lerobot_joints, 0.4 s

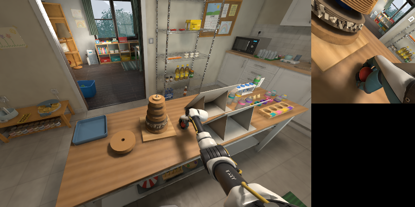R joints 37 27 51 40 -57 -32, 584 -455 16, 0 0 -100, 99 17 0, 32, tips 16 23 124, 22 70 126, 4 70 125, -12 65 122, -27 66 109. Torso joints 389. Base. Head -20 36. Camera 82 -35 706, 75 -28 -60, -34 -94 0
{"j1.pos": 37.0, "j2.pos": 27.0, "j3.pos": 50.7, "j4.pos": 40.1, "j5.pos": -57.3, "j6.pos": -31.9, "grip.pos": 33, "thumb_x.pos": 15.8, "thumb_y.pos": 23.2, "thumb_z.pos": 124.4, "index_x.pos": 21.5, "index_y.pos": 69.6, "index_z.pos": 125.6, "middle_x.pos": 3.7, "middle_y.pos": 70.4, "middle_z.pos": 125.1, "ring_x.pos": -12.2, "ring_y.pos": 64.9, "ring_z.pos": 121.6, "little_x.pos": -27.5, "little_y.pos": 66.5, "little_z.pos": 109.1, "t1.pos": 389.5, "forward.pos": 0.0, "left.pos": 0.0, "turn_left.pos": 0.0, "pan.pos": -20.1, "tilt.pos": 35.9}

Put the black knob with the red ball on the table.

{"j1.pos": 37.2, "j2.pos": 26.9, "j3.pos": 50.3, "j4.pos": 40.1, "j5.pos": -57.2, "j6.pos": -32.2, "grip.pos": 41, "thumb_x.pos": 15.6, "thumb_y.pos": 18.3, "thumb_z.pos": 124.6, "index_x.pos": 21.2, "index_y.pos": 74.2, "index_z.pos": 125.9, "middle_x.pos": 3.5, "middle_y.pos": 74.9, "middle_z.pos": 125.2, "ring_x.pos": -12.1, "ring_y.pos": 69.9, "ring_z.pos": 121.6, "little_x.pos": -27.5, "little_y.pos": 71.5, "little_z.pos": 109.1, "t1.pos": 389.4, "forward.pos": -0.1, "left.pos": -0.1, "turn_left.pos": 0.0, "pan.pos": -20.1, "tilt.pos": 35.9}
